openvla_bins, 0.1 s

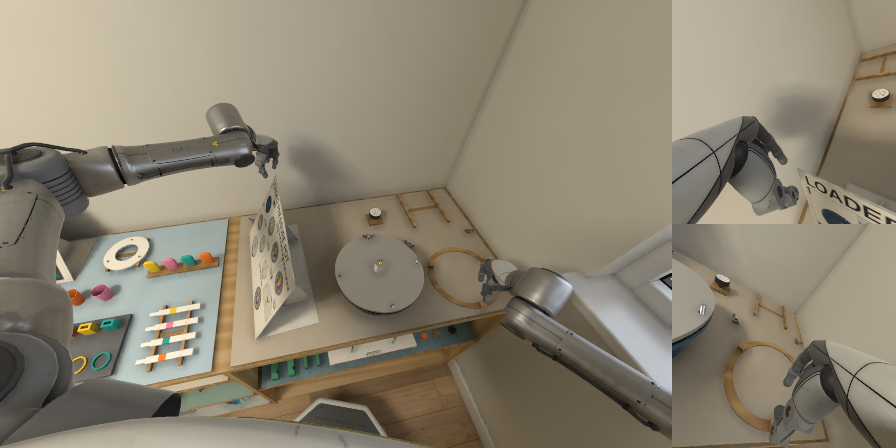R 426 184 728, 0 65 76, 23 -74 64, 17, tips 16 28 122, 18 74 123, 7 47 80, -11 43 71. L -215 -177 809, -7 63 78, -38 70 -60, 20, tips 14 -25 134, 16 -76 135, 7 -47 80, -11 -44 71. Base. Camera 1627, 0 -65 -76

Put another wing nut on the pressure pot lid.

128 128 128 128 128 128 40 128 128 128 128 128 128 128 128 128 128 128 128 119 138 142 128 125 125 49 128 128 128 128 128 128 128 128 128 128 128 128 128 128 128
